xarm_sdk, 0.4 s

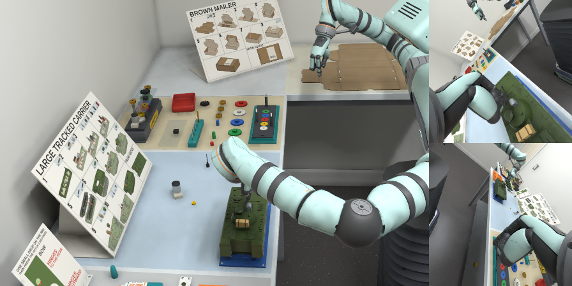R 390 -350 203, 0 0 -100, 53 85 0, 0, tips 18 37 68, 15 40 104, 5 36 62. L 567 208 132, 0 0 -100, -1 100 0, 0, tips 17 -37 68, 14 -40 105, 5 -37 63. Base. Camera 422 1236 919, 17 -84 -52, -98 -15 -9
right.set_servo_cartesian([389.9, -350.4, 203.1, -179.9, 0.1, 147.9])
right.set_gripper_position(0)
right.move_thumb(17.8, 37.0, 67.5)
right.move_index(14.9, 39.5, 104.3)
right.move_middle(5.1, 36.2, 62.0)
left.set_servo_cartesian([567.3, 208.2, 132.2, -179.9, -0.1, -179.5])
left.set_gripper_position(0)
left.move_thumb(17.3, -37.2, 67.7)
left.move_index(14.4, -40.4, 104.7)
left.move_middle(5.2, -36.7, 62.8)
base.move(0.0, 0.0, 0.0)

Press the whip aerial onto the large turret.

right.set_servo_cartesian([389.9, -350.4, 202.6, -179.9, 0.1, 147.9])
right.move_thumb(17.3, 37.3, 67.4)
right.move_index(14.9, 39.4, 105.0)
right.move_middle(5.2, 36.2, 61.9)
left.set_servo_cartesian([567.3, 207.9, 136.1, -179.9, -0.1, -179.5])
left.move_thumb(17.3, -37.5, 67.8)
left.move_index(14.5, -38.8, 104.4)
left.move_middle(5.2, -36.7, 62.7)
base.move(-0.1, 0.1, 0.0)
